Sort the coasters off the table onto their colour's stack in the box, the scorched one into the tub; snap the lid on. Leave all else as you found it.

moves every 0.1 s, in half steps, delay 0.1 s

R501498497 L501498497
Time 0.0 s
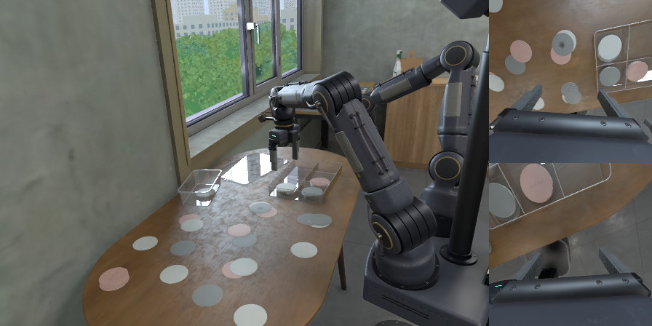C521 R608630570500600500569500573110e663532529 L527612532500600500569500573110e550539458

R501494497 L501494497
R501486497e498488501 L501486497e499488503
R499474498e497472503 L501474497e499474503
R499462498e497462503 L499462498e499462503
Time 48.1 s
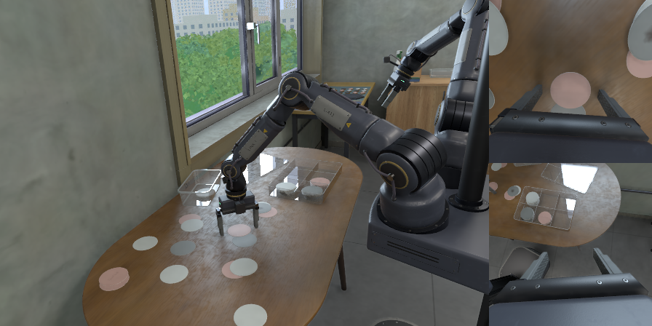C521 R636583608450586510519500598088e677497533 L484659505500600500596500529110e533541488

L501506497500500500468
hold
hold
hold
hold
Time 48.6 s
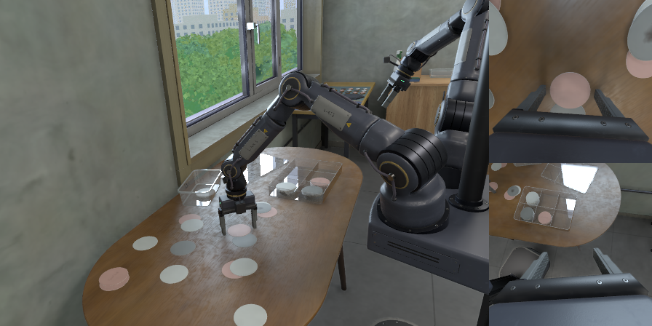C521 R636583608449586510519500598088e677497533 L484659506500600500596500529088e533541488

hold
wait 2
L502494499
L508484503
L522468517e528478510
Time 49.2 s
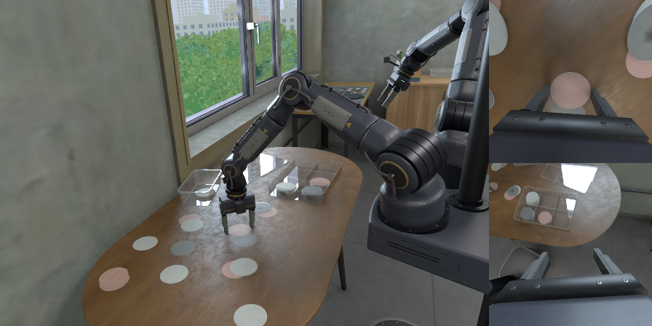C521 R636583608450586510519500598088e677497533 L484658506500600500596500529080e533541488

L537458532e542472517
L556458550e553472523
L568464560e561476527
L574470564e563484526
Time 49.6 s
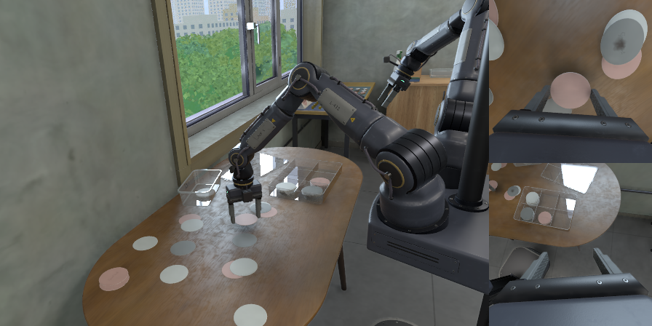C521 R636583608450586510519500598088e677497533 L492651513500600500596500529080e542535491

L573472565e562488524
L572472563e561492522
L575472566e561494522
L573476567e558498519
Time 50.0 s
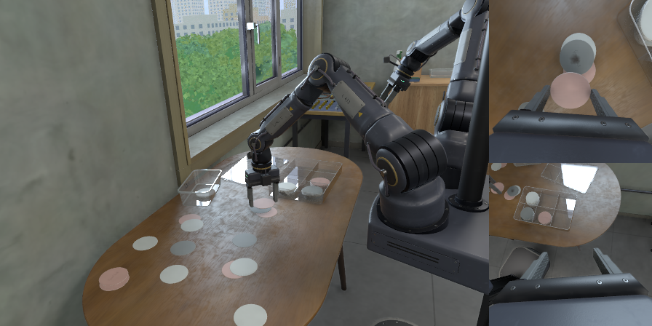C521 R636583608450586510519500598088e677497532 L508644527500600500596500529080e556532497

L576478568e558504519
L575484566e555512518
L573488567e551516518
L573492567e546522518
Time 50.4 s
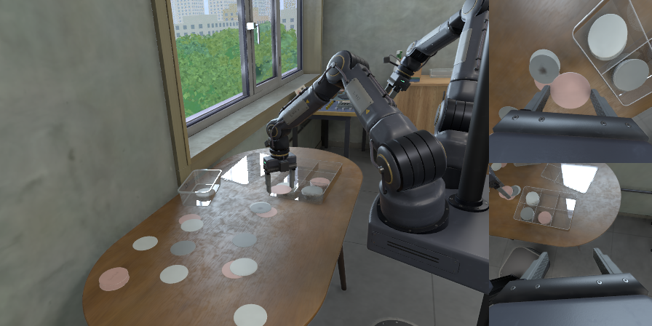C521 R636583608450586510519500598088e677497532 L525640543500600500596500529080e570532501

L575496566e544526516
L575498566e540530518
L577498570e538536519
L575498566e533540517
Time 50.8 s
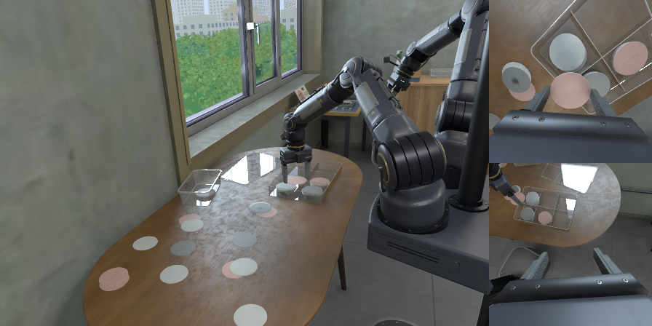C521 R636583608450586510519500598088e677497532 L542639558500600500596500529080e580537504

L576500568e528548516
L576502568e522554517
L573508565e513562516
L560520551e505568517
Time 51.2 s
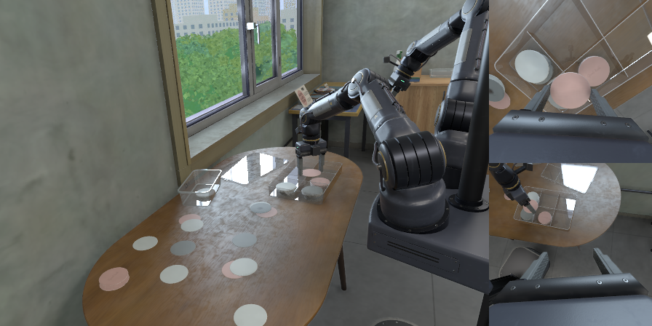C521 R636583608450586510519500598088e677497532 L559639574499600500596501529080e587548508

L541534535
L521548519
L507554506
L499544498
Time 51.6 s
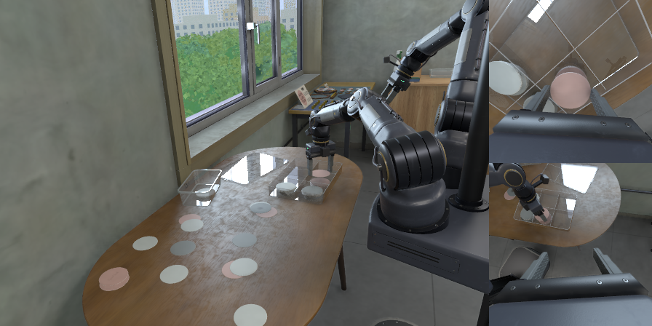C521 R636583608450586510519500598088e677497532 L569647583499600500596501529080e587562511

L501528497502500499509
L501510497
hold
hold
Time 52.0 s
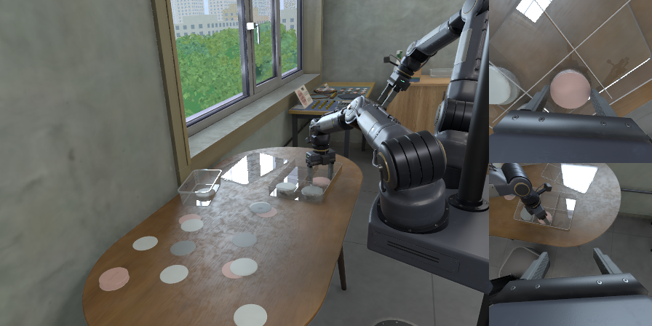C521 R636583608450586510519500598088e677497532 L569654583500600500596500529080e586566511

hold
hold
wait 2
L499482498
L498462496
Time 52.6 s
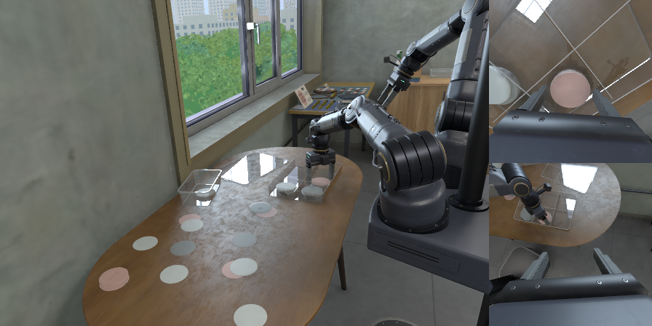C521 R636583608450586510519500598088e677497532 L569654583500600500596500529089e586566511

L497444493
L492438486500500500522
L469448463
L448466437e506424482
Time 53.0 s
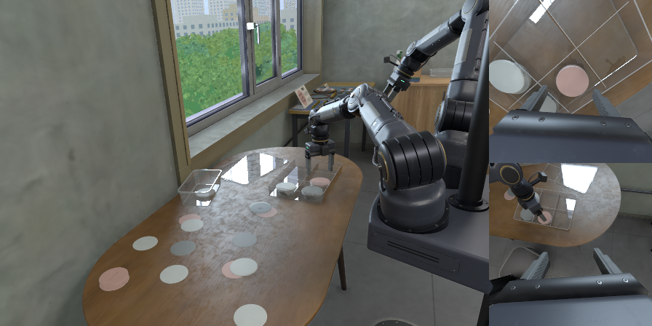C521 R636583608450586510519500598088e677497532 L567642581500600500596500529089e587557510

L435482421e499430481
L430492416e486440482
L430498414e477448481
L427500413e470454480
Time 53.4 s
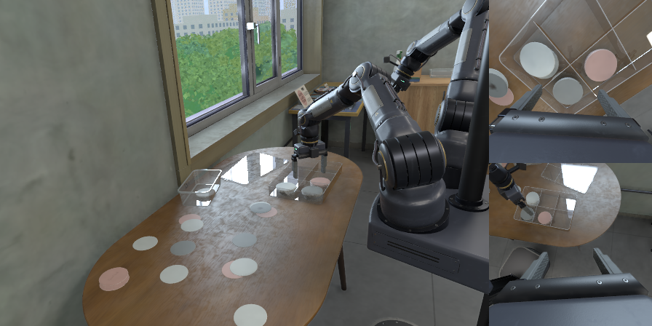C521 R636583608450586510519500598088e677497532 L552639564500600501596500529110e586541506

L427500413e464460480
L427498413e459464480
L430500416
L430502414
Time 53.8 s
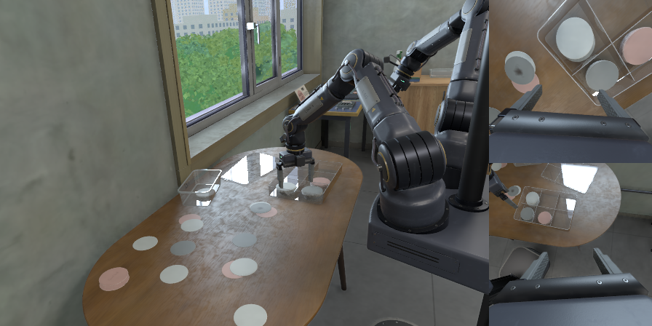C521 R636583608450586510519500598088e677497532 L536639546500600501596500529110e578531501

L428506415
L428508415
L427510413e444490480
L430510416
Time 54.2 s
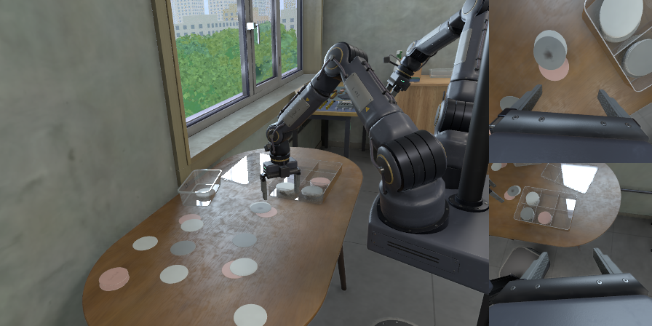C521 R636583608450586510519500598088e677497532 L521641528500600500596500529110e565526496

L428512415
L428514415
L429512417
L430512416e439508469
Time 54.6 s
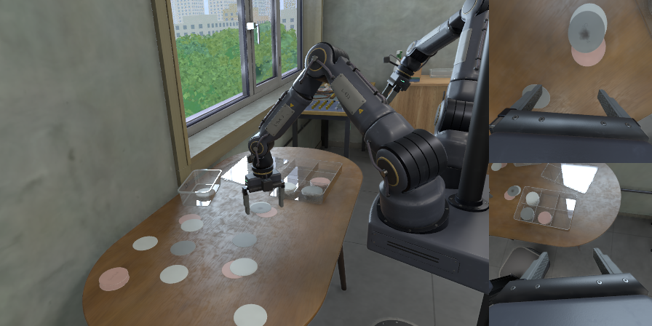C521 R636583608450586510519500598088e677497533 L504644509500600500596500529110e551524490

L434518419
L440522428
L454526448
L474528470
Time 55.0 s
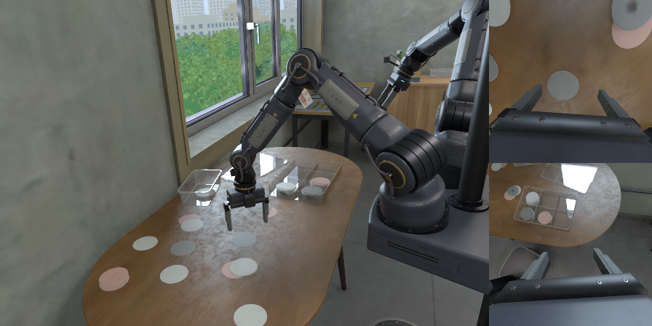C521 R636583608450586510519500598088e677497533 L490648493500600500596500529110e538527482

L490516487
hold
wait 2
L501500497
L501508497
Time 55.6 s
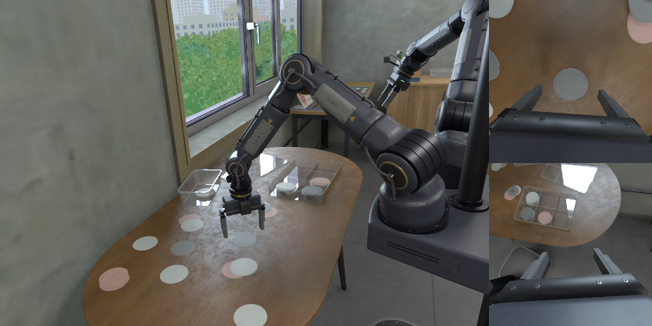C521 R636583608450586510519500598088e677497533 L488651491500600500596500529110e533529481

L502522499
L502528499
L501526497
L499520498
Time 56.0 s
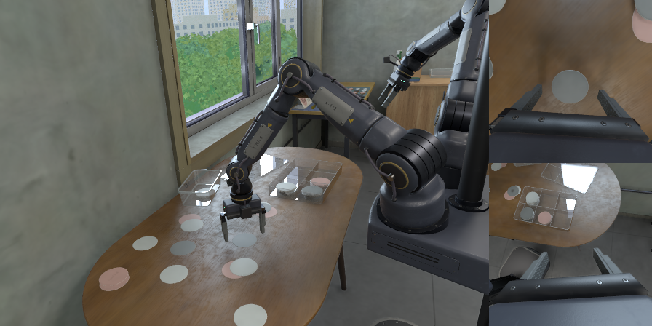C521 R636583608450586510519500598088e677497533 L489656491500600500596500529110e532532481

L500514500
L500508500
L499506498
hold
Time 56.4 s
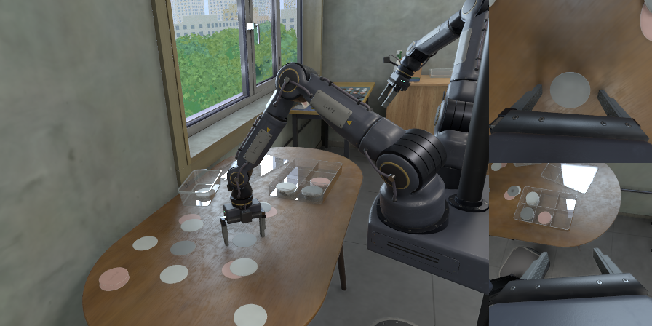C521 R636583608450586510519500598088e677497533 L488659491500600500596500529110e531534482

L501506497500500500468
hold
hold
hold
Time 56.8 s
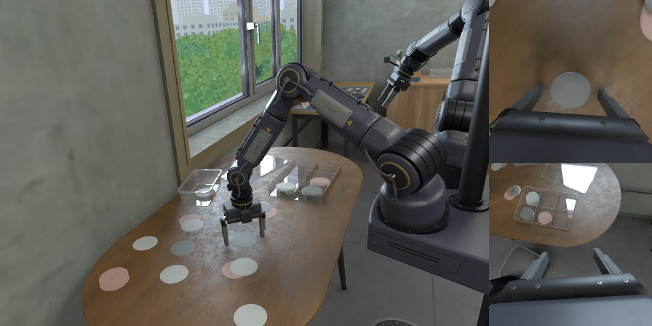C521 R636583608450586510519500598088e677497533 L488659491500600500596500529110e531535482

hold
hold
hold
hold
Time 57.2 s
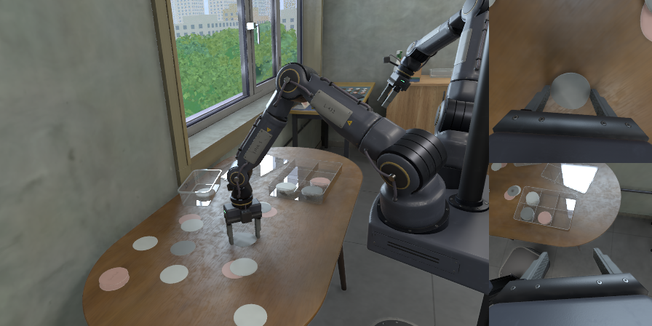C521 R636583608450586510519500598088e677497533 L488659491500600500596500529079e531535482

L503496501
L509484505
L521470519e530478514
L536460535e546472522
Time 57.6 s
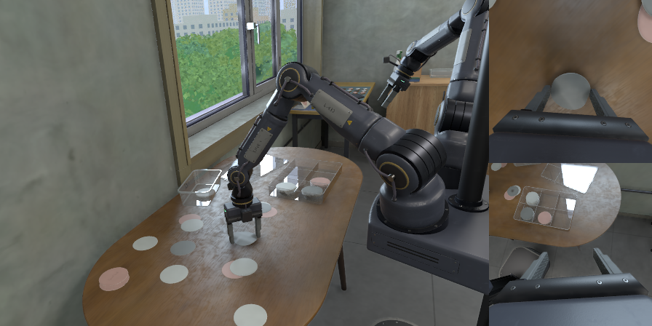C521 R636583608450586510519500598088e677497533 L489658492500600500596500529078e532534482

L555462553e557474528
L566470564e565480531
L572474570e570484532
L572476570e570488532
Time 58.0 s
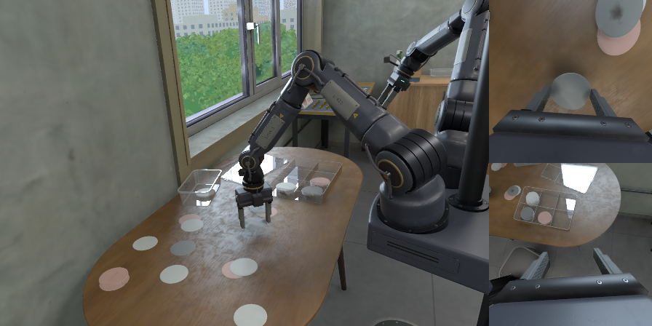C521 R636583608450586510519500598088e677497533 L500650503500600500596500529078e544528488

L570476568e568492528
L570476570e566494524
L571476572e568498522
L570478570e565502521
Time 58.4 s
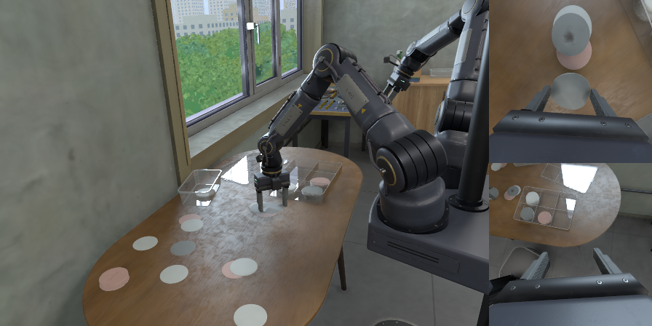C521 R636583608450586510519500598088e677497533 L516645518500600500596500529078e559525494

L570480568e562506518
L572482570e559510517
L570486570e554514516
L570490570e551520518
